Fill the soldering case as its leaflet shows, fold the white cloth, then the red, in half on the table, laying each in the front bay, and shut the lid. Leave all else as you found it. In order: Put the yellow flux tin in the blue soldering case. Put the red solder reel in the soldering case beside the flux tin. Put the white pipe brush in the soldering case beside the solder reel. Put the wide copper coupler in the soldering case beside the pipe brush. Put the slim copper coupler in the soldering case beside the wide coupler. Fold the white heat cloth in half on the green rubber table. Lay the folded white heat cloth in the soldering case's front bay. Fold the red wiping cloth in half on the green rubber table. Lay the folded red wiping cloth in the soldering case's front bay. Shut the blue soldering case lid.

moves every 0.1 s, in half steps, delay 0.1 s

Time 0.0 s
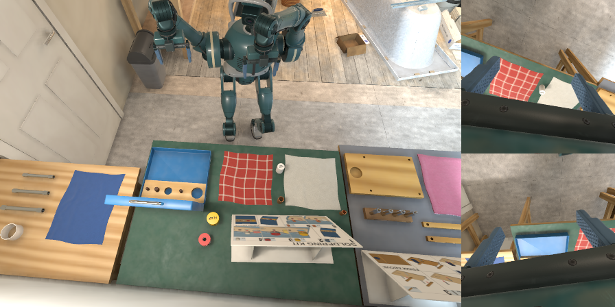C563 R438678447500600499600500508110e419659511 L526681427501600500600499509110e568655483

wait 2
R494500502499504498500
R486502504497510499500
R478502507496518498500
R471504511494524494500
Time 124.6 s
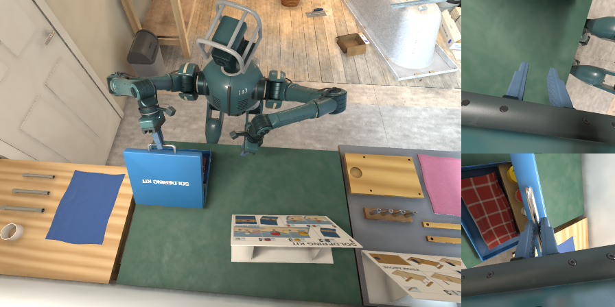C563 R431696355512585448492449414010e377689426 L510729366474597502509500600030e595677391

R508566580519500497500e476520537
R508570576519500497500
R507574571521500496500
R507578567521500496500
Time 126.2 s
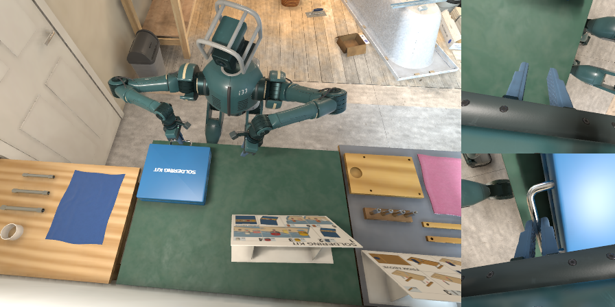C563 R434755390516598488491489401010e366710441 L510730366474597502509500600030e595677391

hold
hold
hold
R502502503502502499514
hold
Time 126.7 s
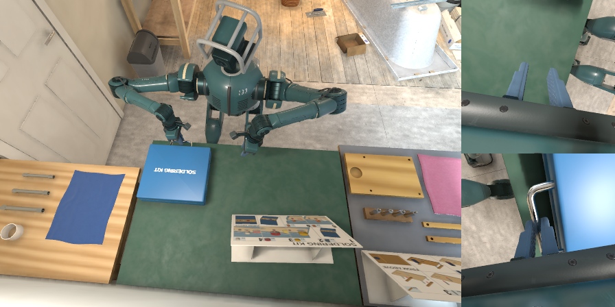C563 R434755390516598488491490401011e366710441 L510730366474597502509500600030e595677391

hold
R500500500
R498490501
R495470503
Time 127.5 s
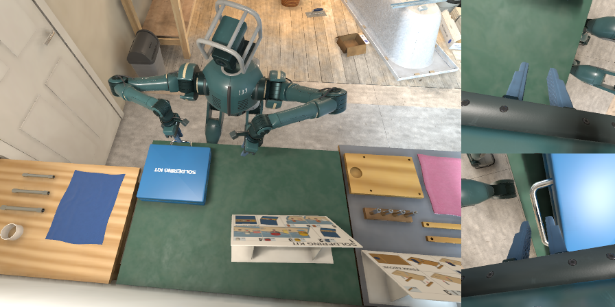C563 R433746392517598489490490401024e366708442 L510730366474597502509500600030e595677391

R498418501
R498414501
R500436500
R500470500
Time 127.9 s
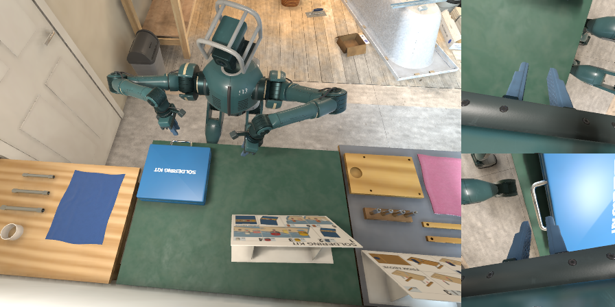C563 R433728392516598489491490401024e368701440 L510730366474597502509500600030e595677391

hold
hold
hold
hold
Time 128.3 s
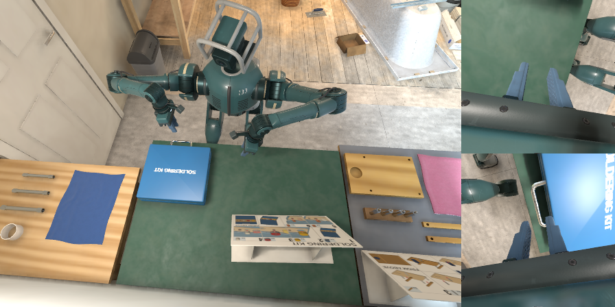C563 R433726392516598489491491401024e368700440 L510730366474597502509500600030e595677391

hold
hold
hold
hold
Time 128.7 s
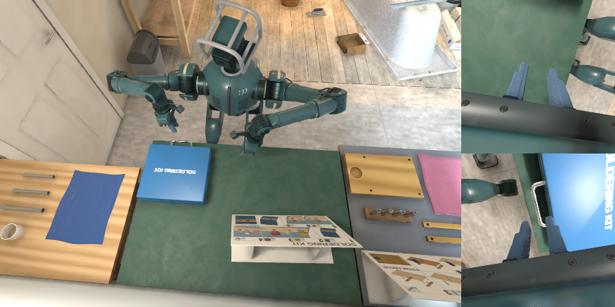C563 R433726392516598489491491401024e368700440 L510730366474597502509500600030e595677391

hold
hold
hold
hold
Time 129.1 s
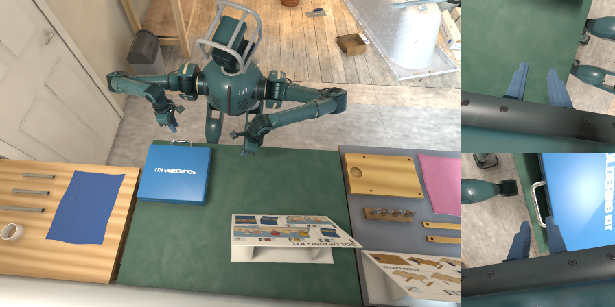C563 R433726392516598489491491401024e368700440 L510730366474597502509500600030e595677391

done
